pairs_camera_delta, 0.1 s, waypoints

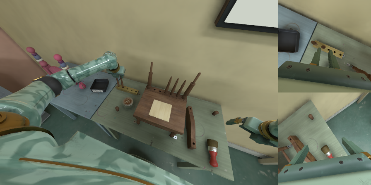R 490 183 436, 23 38 90, 73 54 -41, 110. L -143 -122 699, 7 25 97, 98 14 -11, 25. Base. Head 21 52. Camera 648, 0 -62 -79

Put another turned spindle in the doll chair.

R: position x=+1 y=+0 z=+0 | L: position x=-1 y=+7 z=+36 rotation rx=+0.2 ry=+0.0 rz=-0.2 | base forward=+0 left=+0 turn_left=+0.0
